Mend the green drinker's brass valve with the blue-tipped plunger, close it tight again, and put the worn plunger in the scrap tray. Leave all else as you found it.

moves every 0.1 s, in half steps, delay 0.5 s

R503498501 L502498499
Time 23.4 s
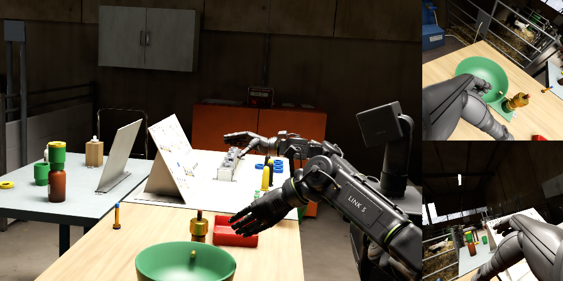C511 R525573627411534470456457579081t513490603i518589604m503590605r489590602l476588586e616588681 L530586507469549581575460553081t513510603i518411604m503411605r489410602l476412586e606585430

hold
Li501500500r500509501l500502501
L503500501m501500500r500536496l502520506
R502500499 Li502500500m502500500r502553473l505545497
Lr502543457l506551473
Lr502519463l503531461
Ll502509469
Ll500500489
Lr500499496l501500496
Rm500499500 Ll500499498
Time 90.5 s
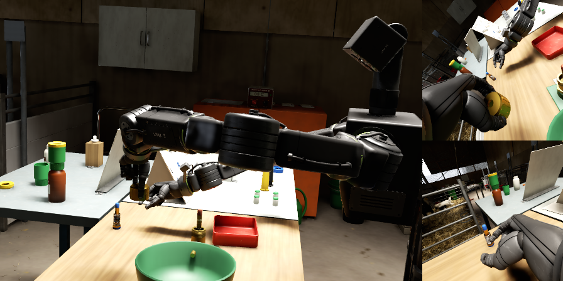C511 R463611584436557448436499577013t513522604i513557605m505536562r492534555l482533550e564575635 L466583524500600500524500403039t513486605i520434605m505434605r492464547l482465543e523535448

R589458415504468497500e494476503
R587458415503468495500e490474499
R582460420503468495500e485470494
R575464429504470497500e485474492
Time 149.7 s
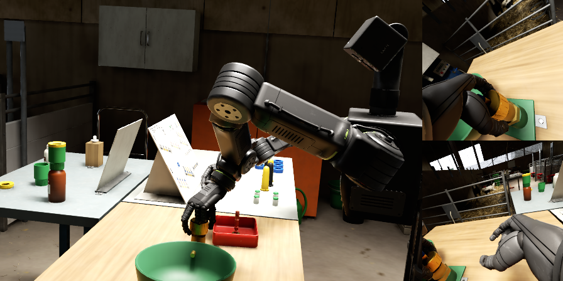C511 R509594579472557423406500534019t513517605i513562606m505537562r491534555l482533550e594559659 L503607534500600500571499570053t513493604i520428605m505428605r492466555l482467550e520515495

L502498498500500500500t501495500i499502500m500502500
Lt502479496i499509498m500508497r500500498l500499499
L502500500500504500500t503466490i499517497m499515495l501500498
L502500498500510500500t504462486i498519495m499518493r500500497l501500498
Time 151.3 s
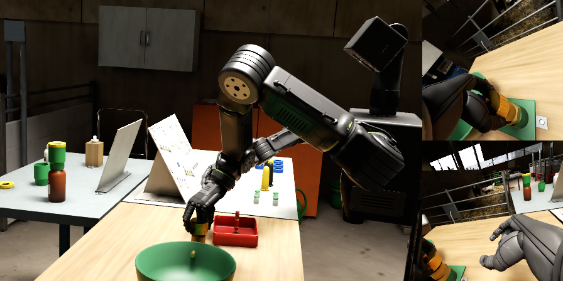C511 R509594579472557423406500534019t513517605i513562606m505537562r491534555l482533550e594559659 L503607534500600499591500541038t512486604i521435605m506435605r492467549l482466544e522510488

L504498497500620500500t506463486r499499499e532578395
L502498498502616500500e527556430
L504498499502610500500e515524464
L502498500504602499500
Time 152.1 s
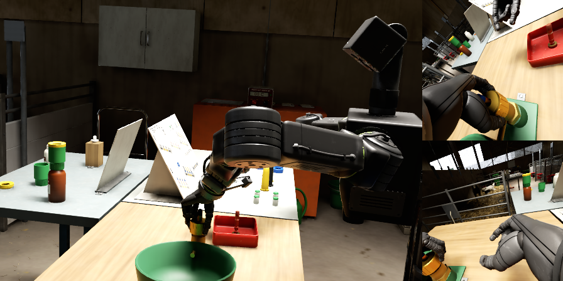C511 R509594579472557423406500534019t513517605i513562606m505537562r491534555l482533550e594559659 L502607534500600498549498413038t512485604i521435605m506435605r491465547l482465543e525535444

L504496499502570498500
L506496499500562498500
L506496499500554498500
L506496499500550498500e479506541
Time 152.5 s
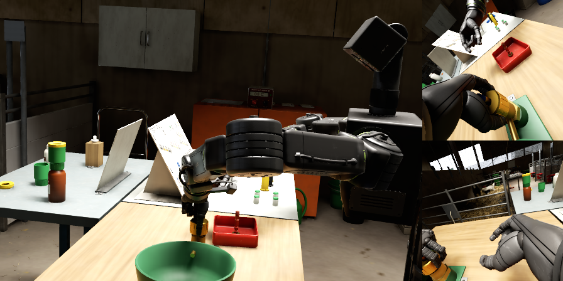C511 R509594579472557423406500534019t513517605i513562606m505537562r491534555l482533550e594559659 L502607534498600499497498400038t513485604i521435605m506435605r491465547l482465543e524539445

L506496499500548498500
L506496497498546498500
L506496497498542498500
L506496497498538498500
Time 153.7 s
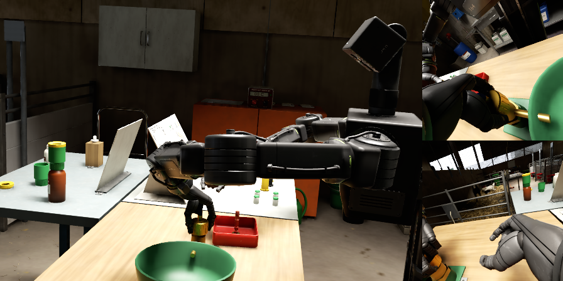C511 R509594579472557423406500534019t513517605i513562606m505537562r491534555l482533550e594559659 L502607534499600501417500444037t518485604i520435605m504436605r491465547l482465543e516546460

L505496495500514498500
Lt495463485
hold
hold
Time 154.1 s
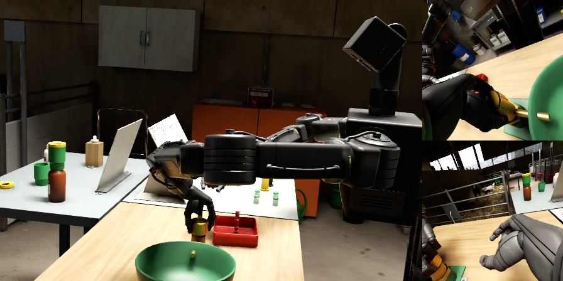C511 R509594579472557423406500534019t513517605i513562606m505537562r491534555l482533550e594559659 L502607534499600501415499447037t517485604i519434605m504436605r491464547l482465543e516546461

Lt496480495i500511498m501510497
L505496495498502498500t501500500i500500501m500501500
L503496495498500498500t500501500i500499500m500499500
Lt500501500i500499500m501499500
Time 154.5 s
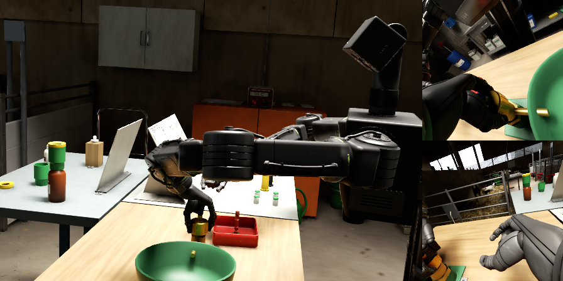C511 R509594579472557423406500534019t513517605i513562606m505537562r491534555l482533550e594559659 L502607534499600501411500455037t516485604i519435605m504436605r491464547l482465543e515546463

Lt500501500i500498500m500499500
L502498500500498500500t500502500i500497500m500499500
L502500502500496500500t499508500i500492500m501493500r500501503l500500501
L504496499t498509499i500492499m502489499l500502505
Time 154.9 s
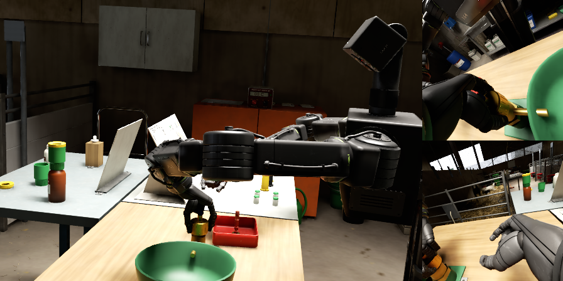C511 R509594579472557423406500534019t513517605i513562606m505537562r491534555l482533550e594559659 L502607534499600500411500455041t516487605i519433606m503434606r491464547l482465543e515545463

L504478499t497506500i501496500m501493500r500501506l500501503e500484502
L502456500i501500500m501499500e504472497
L502434500l501500501e504454501
L504420499r500500502e506448501
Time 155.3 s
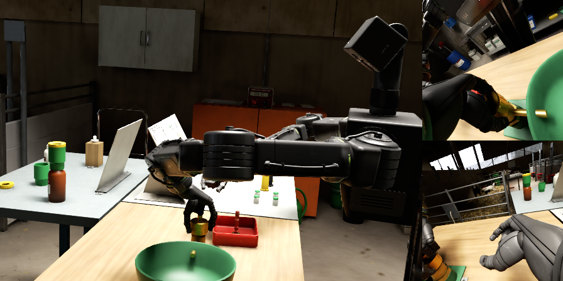C511 R509594579472557423406500534019t513517605i513562606m505537562r491534555l482533550e594559659 L502607534500600500411500454045t516489605i519430606m503432606r491464547l482465543e515545463

L507414493l500500501e509450495
L514418482l500500501e514460482
L529432460r500500501l500500501e523466461
L545446441l500500501e534470439
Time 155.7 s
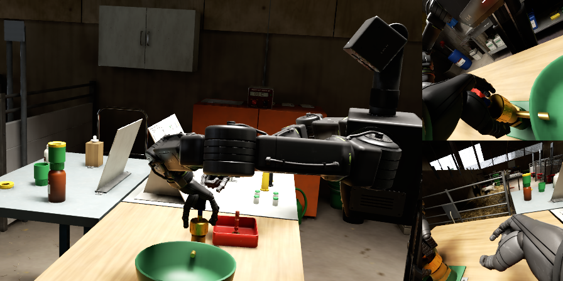C511 R509594579472557423406500534019t513517605i513562606m505537562r491534555l482533550e594559659 L502601534499600500412500453059t513496605i520425606m505425605r491466553l482466547e516541462

L553460428l500500501e542478426
L555468428r500501501l500500501e545478429
L546478439e541478444
L534484455e531484461
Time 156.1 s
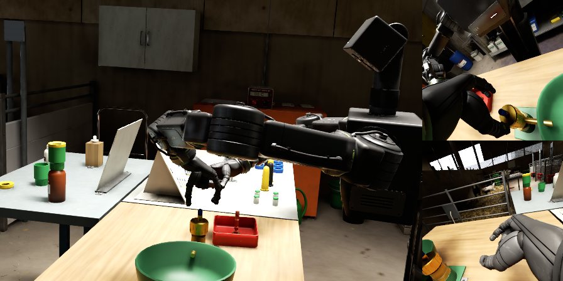C511 R509594579472557423406500534019t513517605i513562606m505537562r491534555l482533550e594559659 L504588532499600500412499453059t513496605i520425606m505425605r491466554l482467548e517534461

L521492475l501500501e517492479
hold
hold
hold
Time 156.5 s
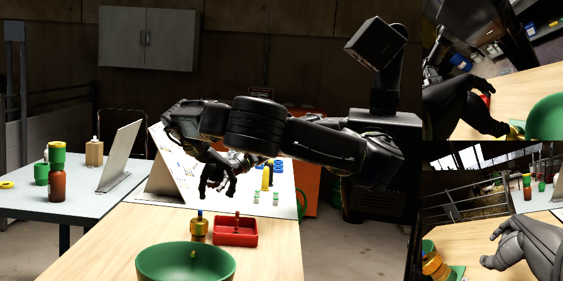C511 R509594579472557423406500534019t513517605i513562606m505537562r491534555l482533550e594559659 L514580519499600501412499453059t513496605i520425606m505425605r492466556l482467549e527528446

L502498500
hold
hold
hold
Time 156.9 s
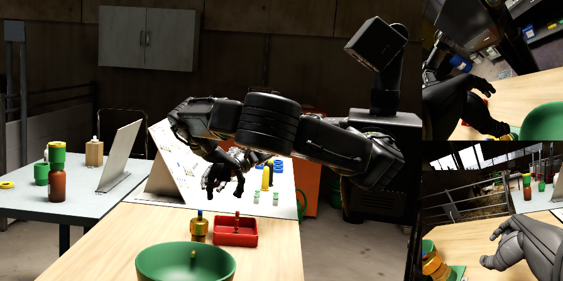C511 R509594579472557423406500534019t513517605i513562606m505537562r491534555l482533550e594559659 L516579516500600500412500453059t513496605i520425606m505425605r492467556l482467550e529527443

hold
hold
hold
hold
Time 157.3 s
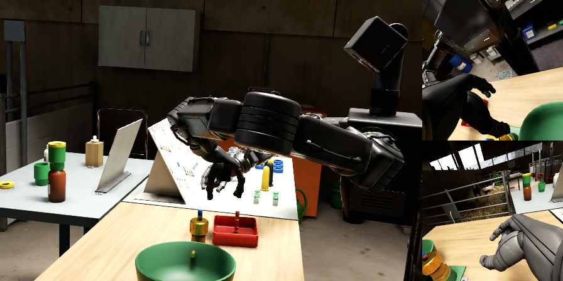C511 R509594579472557423406500534019t513517605i513562606m505537562r491534555l482533550e594559659 L516579516500600500412500453059t513496605i520425606m505425605r492467556l482467550e529527443

hold
hold
hold
hold
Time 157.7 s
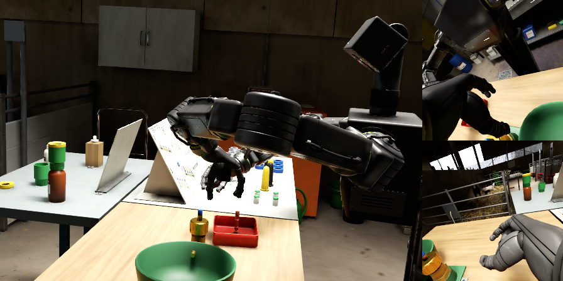C511 R509594579472557423406500534019t513517605i513562606m505537562r491534555l482533550e594559659 L516579516500600500412500453059t513496605i520425606m505425605r492467556l482467550e529527443

done
